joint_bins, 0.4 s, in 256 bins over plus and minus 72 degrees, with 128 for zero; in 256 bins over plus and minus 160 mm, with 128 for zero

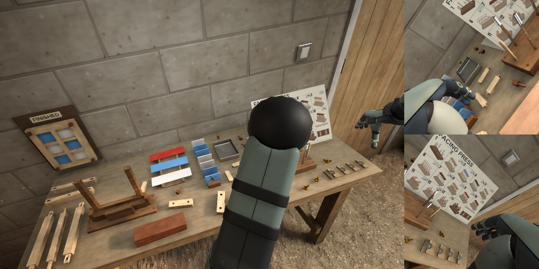R joints 146 28 39 96 47 -12 -25, 579 -209 325, 1 0 -100, 100 0 1, 81, tips 13 -10 103, 18 89 104, 3 90 105, -11 90 102. L joints 143 -15 9 115 14 4 33, 525 149 169, 0 0 -100, -95 -31 0, 64, tips 13 -1 104, 20 -77 105, 5 -78 105, -9 -34 55. Torso joints 749. Base. Camera 5 185 779, 77 19 -61, 15 -98 -12

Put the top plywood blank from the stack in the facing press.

128 128 128 128 128 128 128 255 128 128 128 128 128 128 128 128 128 128 128 128 99 133 153 104 166 128 132 201 128 128 128 128 128 128 128 128 128 128 128 128 128 128 128 128
